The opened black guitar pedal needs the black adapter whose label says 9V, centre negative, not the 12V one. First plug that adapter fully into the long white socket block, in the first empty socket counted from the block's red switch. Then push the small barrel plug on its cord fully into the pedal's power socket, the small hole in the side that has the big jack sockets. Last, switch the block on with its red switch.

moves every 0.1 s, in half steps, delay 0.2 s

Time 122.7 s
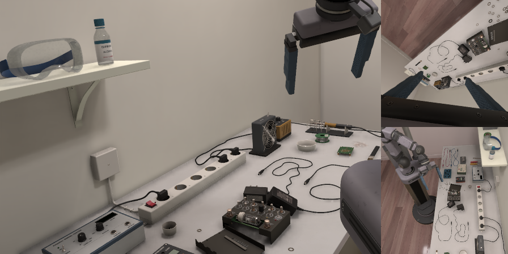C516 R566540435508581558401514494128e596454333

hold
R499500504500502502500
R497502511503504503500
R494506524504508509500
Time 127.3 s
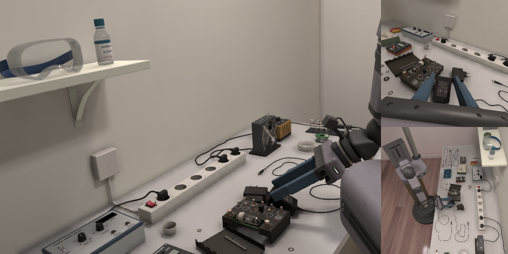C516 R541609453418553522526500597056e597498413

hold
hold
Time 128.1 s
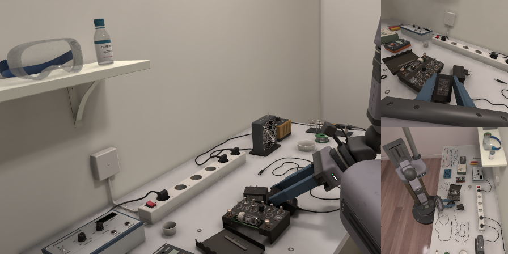C516 R541612453418553522526500596047e596501414

hold
hold
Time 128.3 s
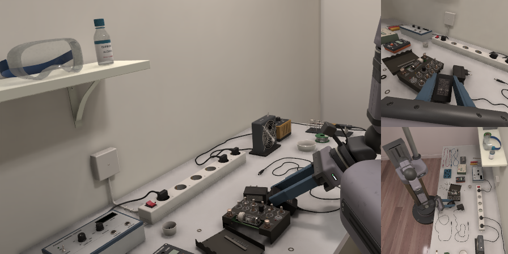C516 R541612453418553522526500596047e596501414

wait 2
R500494502501502496500
R499486504502504491500
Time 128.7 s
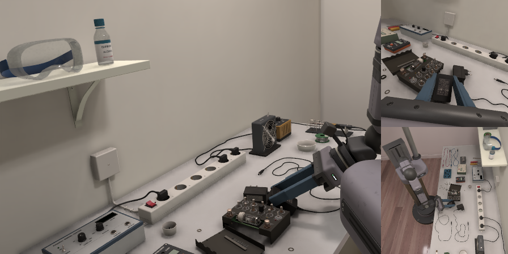C516 R541612453418553523527500596047e596501414

R493474506504508485500
R490464511507510480500
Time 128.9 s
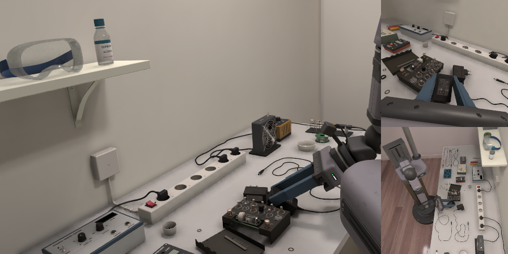C516 R541612454419554523527499596047e596500414

R481458515510510473500
R470458520513510470500
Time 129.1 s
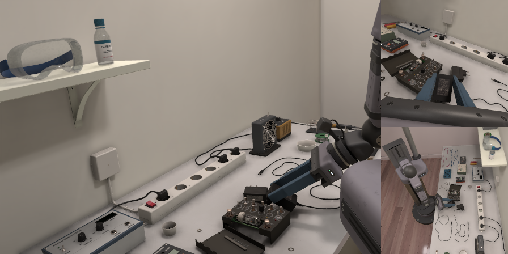C516 R540609454423558526530496595047e593495412

R457462525515510470500
R449464527515508470500
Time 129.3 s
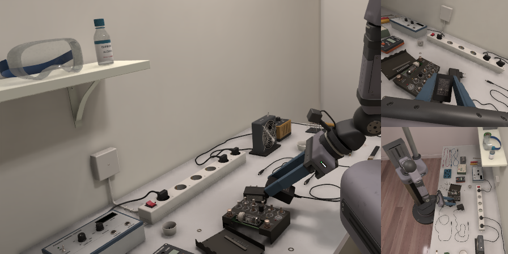C516 R539605456430564531533490594047e589487408

R443468528513508470500
R440470531510510473500
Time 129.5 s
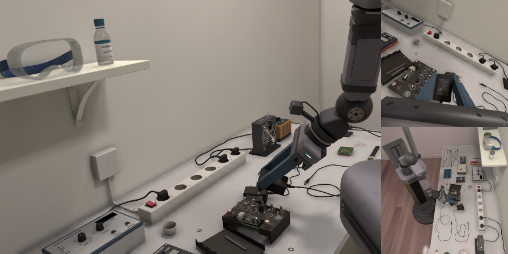C516 R534601458439570538535481592047e581481402

R436476532507512478500
R436478532504514483500
